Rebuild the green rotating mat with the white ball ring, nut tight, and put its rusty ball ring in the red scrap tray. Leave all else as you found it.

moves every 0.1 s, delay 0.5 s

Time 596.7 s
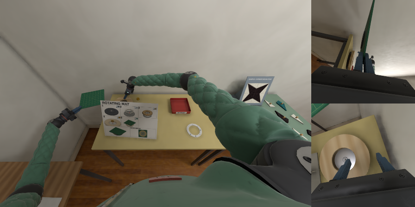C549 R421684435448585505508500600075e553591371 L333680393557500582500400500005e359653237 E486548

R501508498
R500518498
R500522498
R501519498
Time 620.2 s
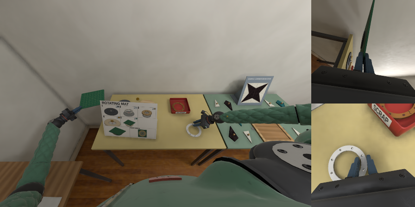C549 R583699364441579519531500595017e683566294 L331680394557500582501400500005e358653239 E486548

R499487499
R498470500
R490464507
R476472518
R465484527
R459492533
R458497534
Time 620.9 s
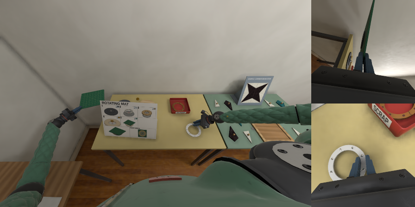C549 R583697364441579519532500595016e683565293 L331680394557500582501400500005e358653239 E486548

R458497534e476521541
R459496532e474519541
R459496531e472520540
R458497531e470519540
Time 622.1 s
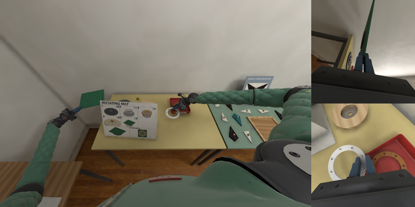C549 R539685400441579519531500595016e662580326 L332680394557500582500400500005e358653239 E486548

R451499516
R449499511
R448499508
R449499506e454511524
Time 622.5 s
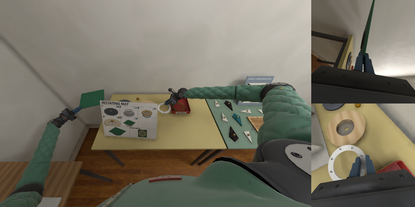C549 R520685413441579519531500595016e647585339 L332680394557500582500400500005e358653238 E486548

R449499504e452510523
R448498504e451510521
R449499505
R447499505
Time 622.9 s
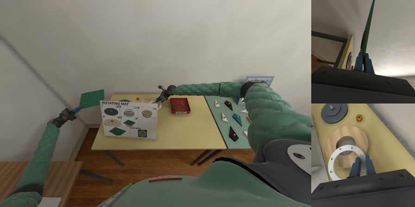C549 R498685421441579519531500595016e631590350 L332680394557500582500400500005e358653238 E486548

R450500504
R448499504
R450499505e445508512
R448499505e441507511
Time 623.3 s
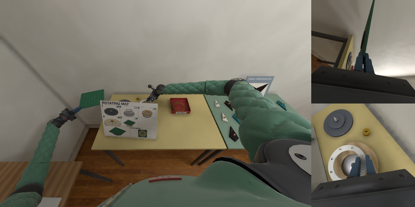C549 R476686423441579519531500595016e613594359 L332680393557500582500400500005e359653237 E486548

R449499505
R450499504
R451498504
R463498503
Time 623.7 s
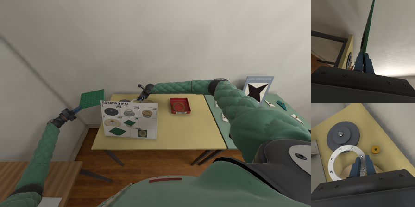C549 R453686425441579519531500595016e594598364 L332680393557500582500400500005e359653237 E486548

R482498500
R497498499
hold
hold
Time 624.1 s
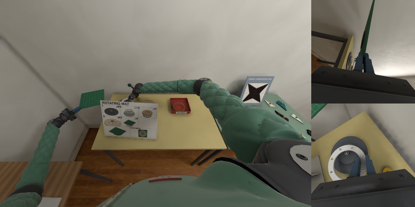C549 R430687428441579519531500595016e572600368 L333680393557500582500400500005e359653237 E486548

hold
hold
hold
hold
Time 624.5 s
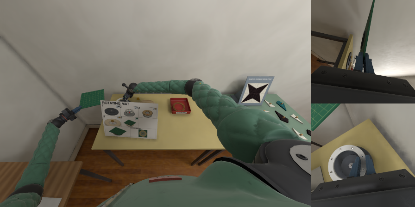C549 R420687429441579519532500595016e562601368 L333680393557500582500400500005e360653237 E486548

hold
hold
R503497499
R504497498
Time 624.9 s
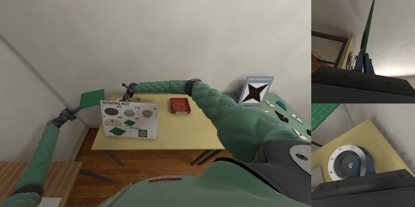C549 R420687429441579519531500595016e562601368 L333680393557500582500400500005e359653237 E486548

hold
hold
hold
R503509500
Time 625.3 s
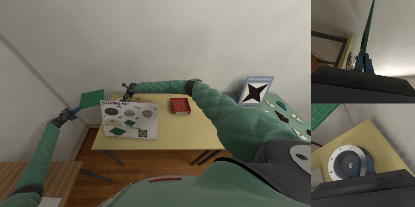C549 R420687429441579519531500595016e562601368 L333680393557500582500400500005e359653237 E486548

R504519500
R503518499500500500500
R502508499
R501504499
R501504498
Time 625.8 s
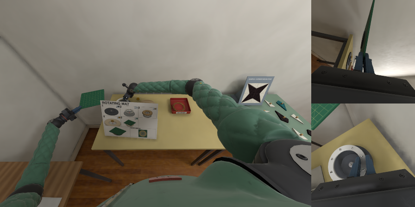C549 R421687429441579519531500595016e563601368 L333680393557500582500400500005e359653237 E486548

R501502498
R502500499500500500516
hold
hold
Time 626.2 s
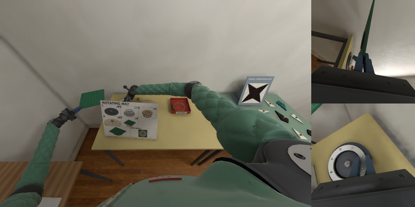C549 R421694429441579519531500595016e561605366 L333680393557500582500400500005e359653237 E486548

R501498498
hold
hold
hold
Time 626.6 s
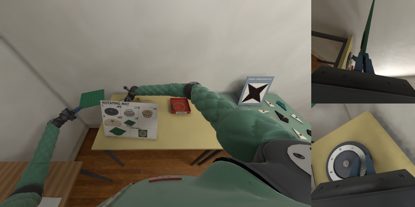C549 R421696429442579519531500595016e561606366 L333680393557500582500400500005e359653237 E486548

R503480498
R507465498500499500540e505484507
R523469499500496499540
R540484498500492498537
R549495498500490498500
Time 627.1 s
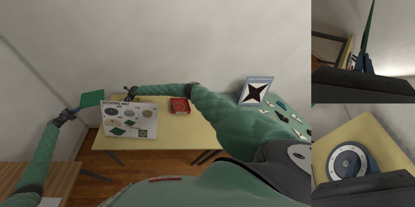C549 R421696429442579519531500595032e560606366 L333680393557500582500400500005e359653237 E486548

R551499498499490498500
R552502497499490498500
R550501497500490498500
R552502497500490498500
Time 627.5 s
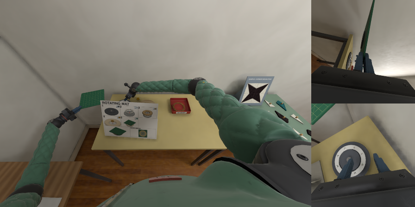C549 R431685429442580516526499597075e572599368 L333680393557500582500400500005e360653237 E486548

R550501497499490498500
R550502498499491498500
R546501498499492498500e520500493
R531501498499494499500
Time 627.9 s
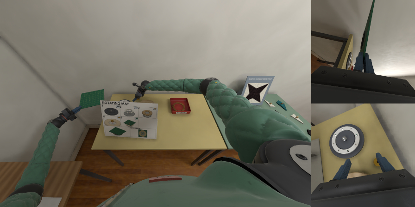C549 R449686428442581508513499599075e584598366 L333680393557500582500400500005e359653237 E486548

R511499499
R502499499
hold
hold
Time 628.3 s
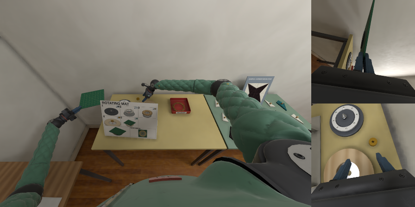C549 R473687428445583499498500600075e603598362 L332680393557500582500400500005e359653237 E486548

hold
hold
R502511498
R501523497501500500500
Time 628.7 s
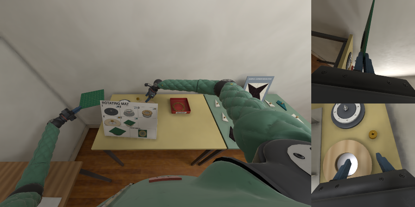C549 R475688428445583497495500600075e604598361 L332680393557500582500400500005e359653237 E486548

R501526498
R500520500
R501511499
hold
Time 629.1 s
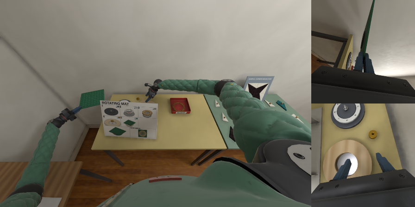C549 R475688428445583497495500600075e604598361 L332680393557500582500400500005e359653237 E486548

R502498499
R501499499
hold
hold
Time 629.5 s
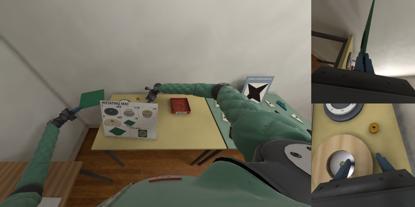C549 R475699427445583497495500600075e601603360 L332680393557500582500400500005e359653237 E486548

hold
R501498499
hold
R500498499
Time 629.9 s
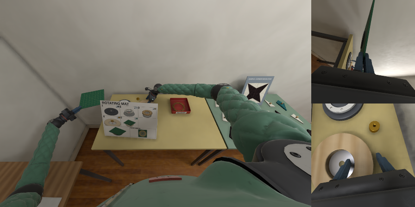C549 R475699427445583498495500600075e601604360 L332680393557500582500400500005e359653237 E486548

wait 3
R501499500500500500460
R501499500500500500460
R501498499500500500460
R501498499500500500460
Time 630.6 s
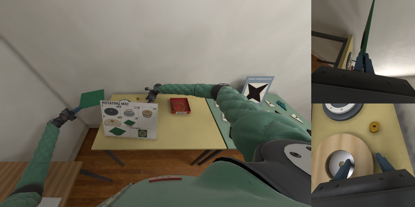C549 R475699427445583498495500600075e601604360 L332680393557500582500400500005e359653237 E486548

R501498499500500500490
R501498499500500500490
R501498499500500500490
R501497499
R501487499
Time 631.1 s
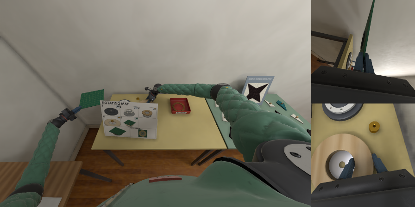C549 R475699428445584498495500600053e601604360 L332680393557500582500400500005e359653237 E486548

R500469499
R489463500
R470471502499502500500
R455484504499504500500
R450494505499505500500e449503513
R449497505500504501500e447505511
R447497505500504501500
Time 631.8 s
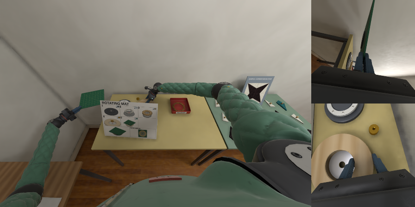C549 R475694427445584498495499600053e603601360 L332680393557500582500400500005e359653237 E486548

R449498504499505500500
R450497504499505500500
R450497504500504500500
R451497504500504500500
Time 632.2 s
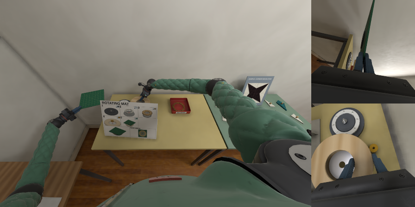C549 R458687429446584500500500600053e590598365 L332680393557500582500400500005e359653237 E486548

R462497503500503501500
R480497501500502501500
hold
R503496499
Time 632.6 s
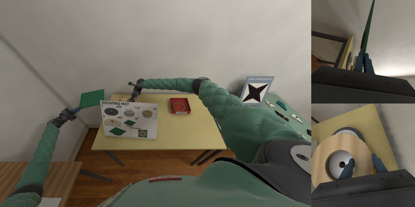C549 R432687432445584504508500600053e564599368 L333680393557500582500400500005e359653236 E486548

R502496499
hold
R500497499499500500500
hold
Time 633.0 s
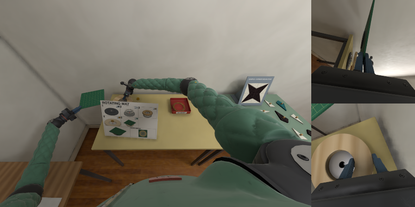C549 R419687433446584507511499599053e554600368 L333680393557500582500400500005e360653237 E486548

hold
R502504498499500501500
R502511498
R502511498
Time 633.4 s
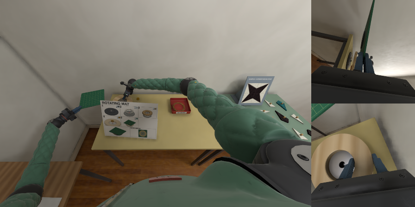C549 R419687433445583507511499599053e553600368 L333680393557500582500400500005e359653236 E486548

R501506498
R501504498499500500500
R501503498
R502500499
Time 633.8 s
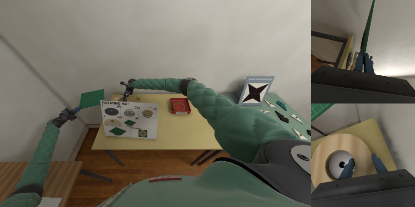C549 R419689433445583506511500599053e553602367 L333680393557500582500400500005e360653237 E486548

R502499499
hold
hold
hold
